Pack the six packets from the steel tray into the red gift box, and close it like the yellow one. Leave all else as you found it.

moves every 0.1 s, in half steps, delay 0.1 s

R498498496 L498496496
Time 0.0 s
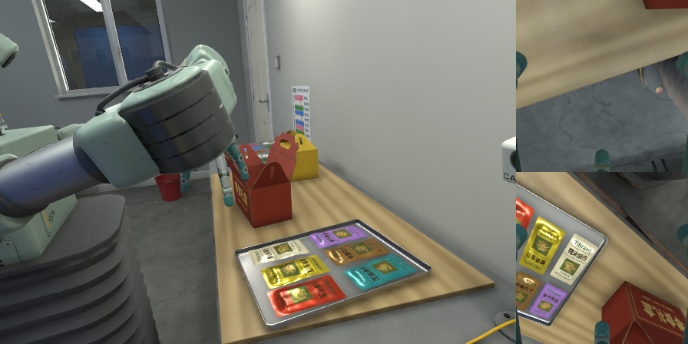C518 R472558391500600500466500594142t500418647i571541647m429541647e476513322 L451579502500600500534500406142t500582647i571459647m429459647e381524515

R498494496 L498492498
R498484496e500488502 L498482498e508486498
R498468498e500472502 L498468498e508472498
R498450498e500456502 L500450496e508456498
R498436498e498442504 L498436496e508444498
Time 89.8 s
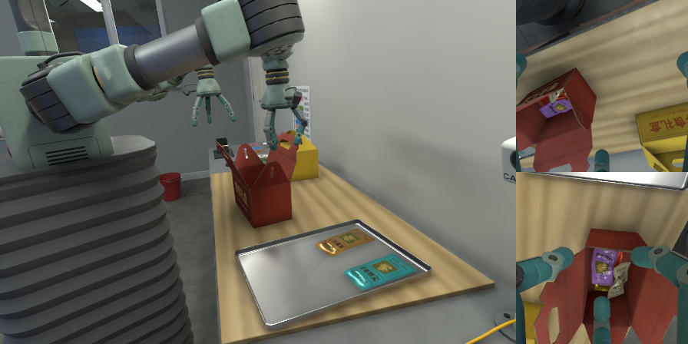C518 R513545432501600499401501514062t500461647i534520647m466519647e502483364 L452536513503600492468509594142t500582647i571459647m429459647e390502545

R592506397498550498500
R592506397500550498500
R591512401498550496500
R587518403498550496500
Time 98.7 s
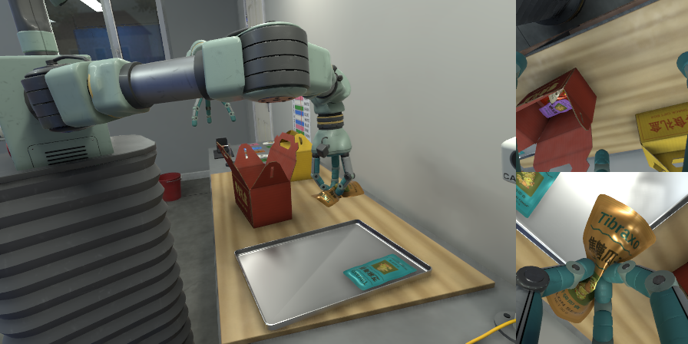C518 R539571408503600495443506582006t500484646i507505644m493505644e502500350 L452536513502600492468508594142t500582647i571459647m429459647e390502545

hold
R498496498
hold
hold
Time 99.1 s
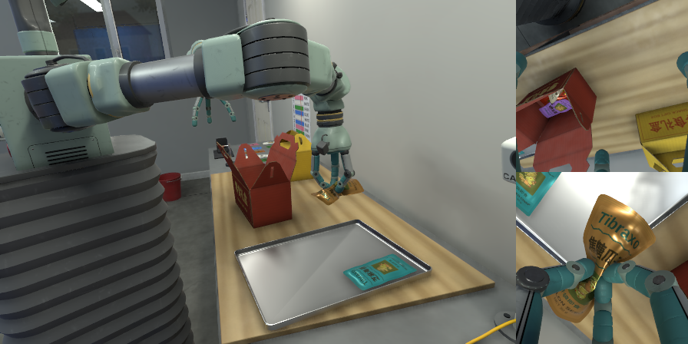C518 R539570408503600495443506582006t500484646i507505644m493505644e502499350 L452536513502600492468508594142t500582647i571459647m429459647e390502545

hold
hold
hold
hold
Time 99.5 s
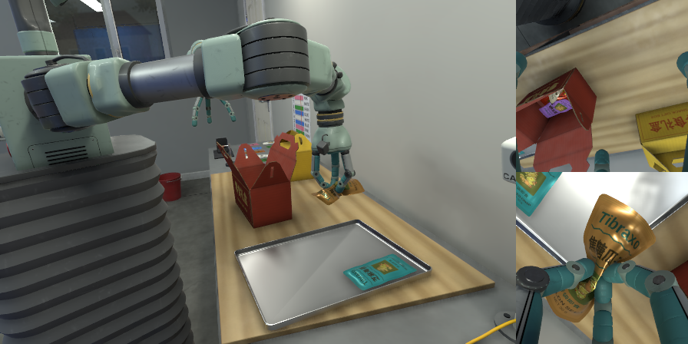C518 R539570408503600495443506582006t500484646i507505644m493505644e502499349 L452536513502600492468508594142t500582647i571459647m429459647e390502545

hold
hold
hold
hold
hold
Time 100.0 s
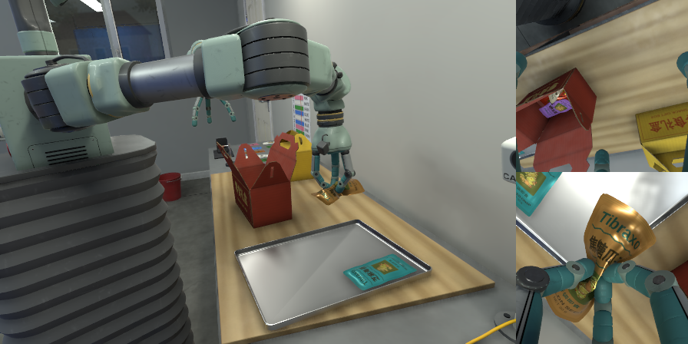C518 R539570408503600495443506582006t500484646i507505644m493505644e502499349 L452536513502600492468508594142t500582647i571459647m429459647e390502545

hold
hold
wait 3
R492486502500496500500
R488472505500490500500
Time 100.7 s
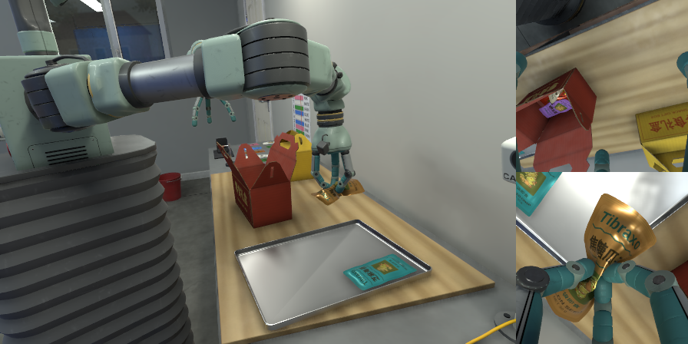C518 R539570408503600495443506582006t500484646i507505644m493505644e502499349 L452536513502600492468508594142t500582647i571459647m429459647e390502545

R479444511500480500500
R469420516500472502500e496450508
R459400524500462502500
R452392531500456502500
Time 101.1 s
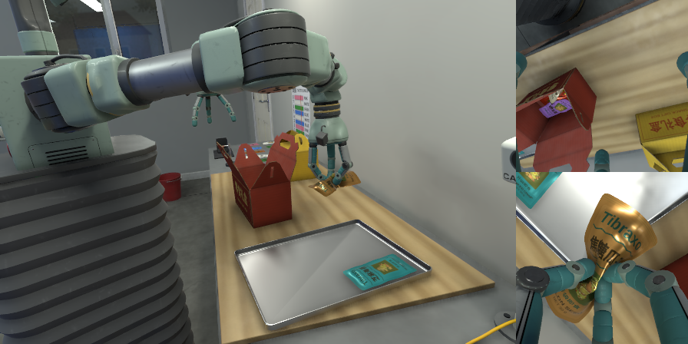C518 R537564409503600495436505576006t500484646i507505644m493505644e502496349 L452536513502600492468508594142t500582647i571459647m429459647e390502545

R444398543500452502500
R437410554500452502500
R430430566500452502500
R424448576500450502500
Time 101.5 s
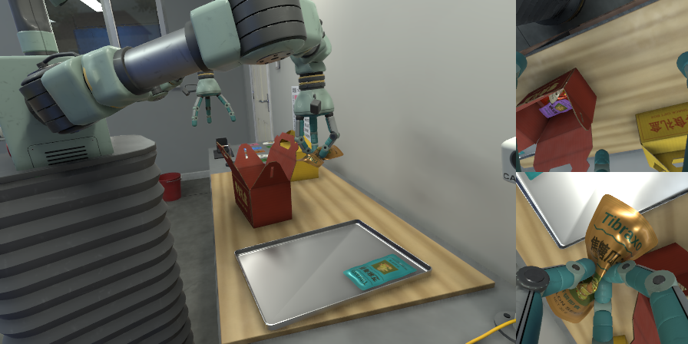C518 R529548415503600497419505558006t500484646i507505644m493505644e501486351 L452536513502600492468508594142t500582647i571459647m429459647e390502545

R419468589502450504500
R413482597502450504500
R409492601502450504500
R410496603500452502500
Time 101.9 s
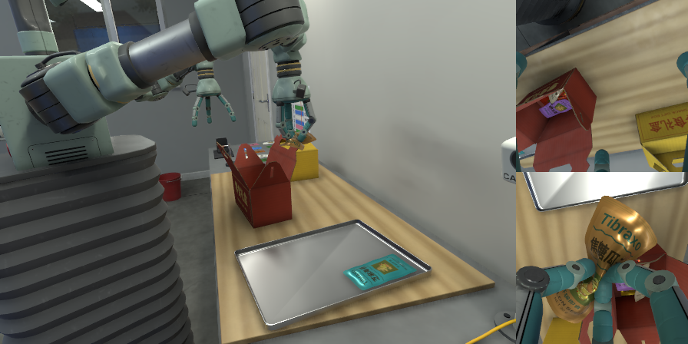C518 R517541429503600498406503534006t500484646i507505644m493505644e501481360 L452536513502600492468508594142t500582647i571459647m429459647e390502545

R410498603500452502500
R410498605502452502500
R410502603502450502500
R412512603502452504500
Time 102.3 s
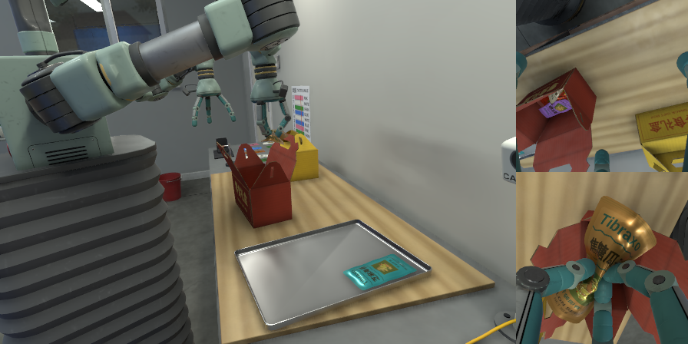C518 R503541446502600499400502507006t500484646i507505644m493505644e501480376 L452536513502600492468508594142t500582647i571459647m429459647e390502545

R419538595502454504500
R431568584502458502500
R450598565502466502500
R468618546502474502500
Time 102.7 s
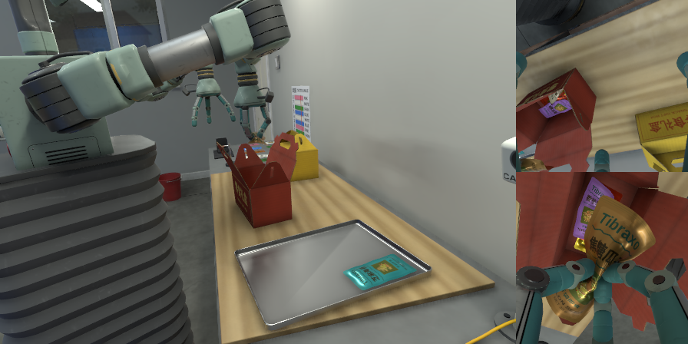C518 R490546462500600499402500481006t500484646i507505644m493505644e500482392 L452536513503600492468509594142t500582647i571459647m429459647e390502545

R482630529502482502500
R489636517502488500500
R492638508502492500500
R496632502
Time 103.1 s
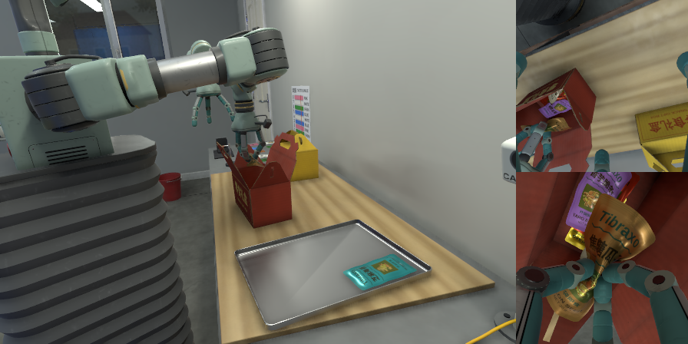C518 R486567469500600500405500469006t500484646i507505644m493505644e500495401 L452536514503600492468509594142t500582647i571459647m429459647e390502545

R498616498
R498594496
R498568496
R498548496
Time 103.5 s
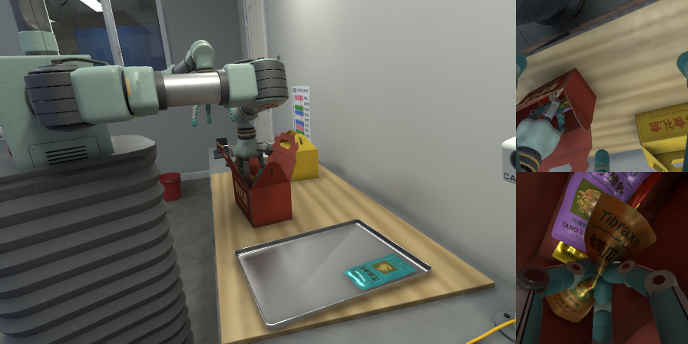C518 R485586469499600500406500467006t500484646i507505644m493505644e500508403 L452536513503600492468509594142t500582647i571459647m429459647e390502545

R498528498
R498512498
hold
hold
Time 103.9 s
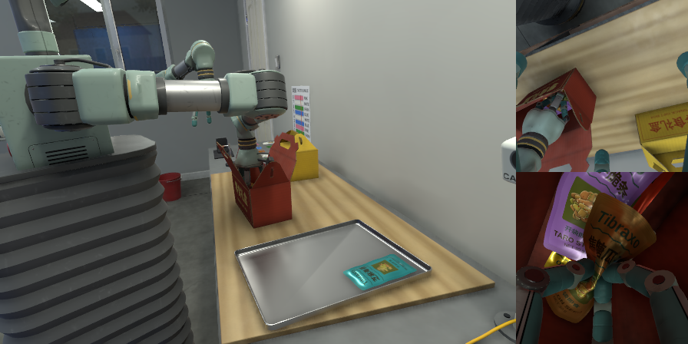C518 R485593469500600500406500467006t500484646i507505644m493505644e499512403 L452536513503600492468509594142t500582647i571459647m429459647e390502545

hold
hold
hold
R500498494
R502498494
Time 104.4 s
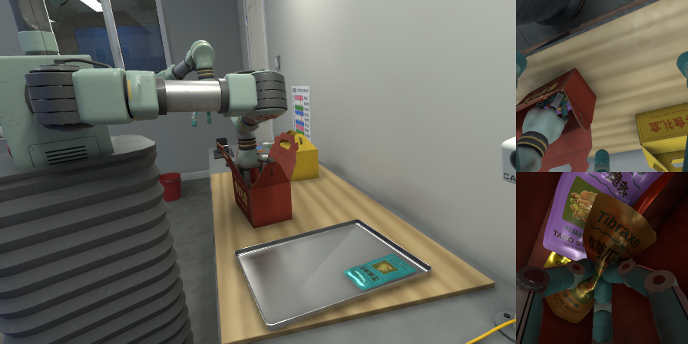C518 R485593469500600500406500467006t500484646i507505644m493505644e499513403 L452536513503600492468509594142t500582647i571459647m429459647e390502545

hold
R500498496
hold
hold
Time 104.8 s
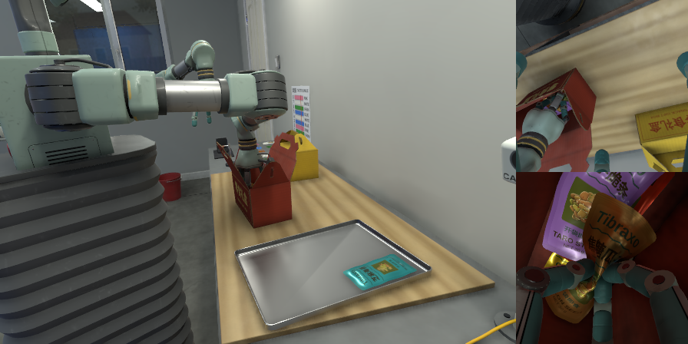C518 R486593469500600500405500467006t500484646i507505644m493505644e500513403 L452536513503600492468509594142t500582647i571459647m429459647e390502545

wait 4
Rt500501499i501499500m499500500
Rt500492501i511505502m489506503
Rt500481501i523512503m478512503
Rt500480501i525513502m475513503
